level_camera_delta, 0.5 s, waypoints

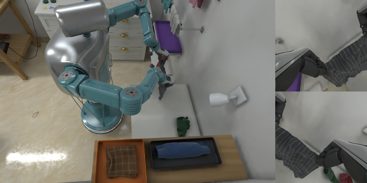R 262 813 541, 8 99 14, 99 -9 6, 0, tips 18 42 124, 19 52 126, 5 40 122. L 251 809 740, 10 99 -13, -99 9 -6, 0, tips 15 -38 125, 22 -48 125, 4 -45 125. Base. Camera 1079, 7 86 51, 100 -8 0

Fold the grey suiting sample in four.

R501500493t499516493i500484494m500501500 L500500504t503479492i497511496m501505497 B500500500
